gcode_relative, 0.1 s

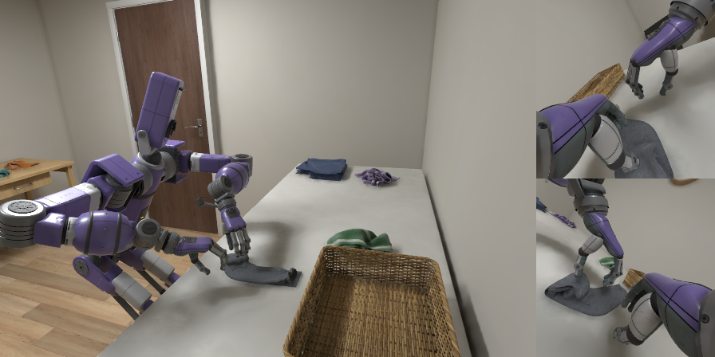R 460 -275 853, 38 14 -91, 85 33 41, 36, tips 15 21 125, 21 72 125, 4 73 125, -13 73 121. L 486 -163 850, 9 -10 -99, -65 75 -14, 52, tips 15 -13 124, 21 -80 125, 4 -80 125, -13 -81 122. Base. Camera 838 -1069 1393, -23 93 -30, 97 23 -5

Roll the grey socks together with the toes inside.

T1 G91 G1 X0.0 Y0.0 Z0.0 A0.0 B0.0 C0.0 S36.9
T2 G91 G1 X-1.1 Y0.6 Z0.3 A-0.4 B-0.8 C0.1 S51.3
